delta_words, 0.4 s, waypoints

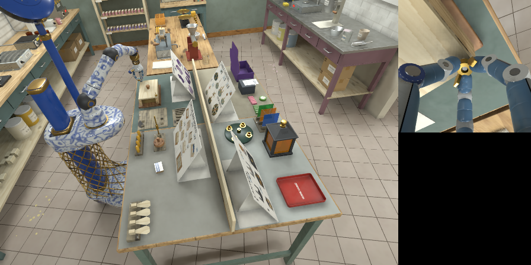R -559 990 1703, -1 100 0, -52 -1 85, 11, tips 0 -14 146, 12 7 146, -10 6 145. Base. Camera 1095, -4 70 72, 100 6 0

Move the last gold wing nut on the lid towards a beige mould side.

R down 5 close 3t501522487i477480480m518488488 B500500500
